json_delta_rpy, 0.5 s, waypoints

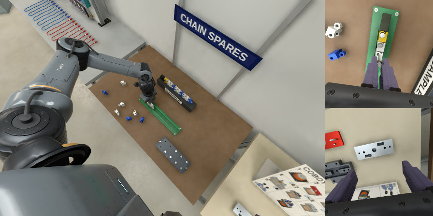R 340 -486 187, 0 0 -100, 0 100 0, 94. L 390 368 105, 0 0 -100, 100 2 0, 11. Base. Head 47 69. Camera 198 41 921, 25 27 -93, 73 -68 0

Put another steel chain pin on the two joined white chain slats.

{"right": {"position": {"x": 0.0, "y": 0.2, "z": -0.2}}, "left": {"position": {"x": -1.2, "y": -2.3, "z": -12.2}, "rotation": {"roll": -1.1, "pitch": 1.0, "yaw": 0.0}, "grip": 0.00}, "base": {"forward": 0.0, "left": -0.1, "turn_left": 0.0}}
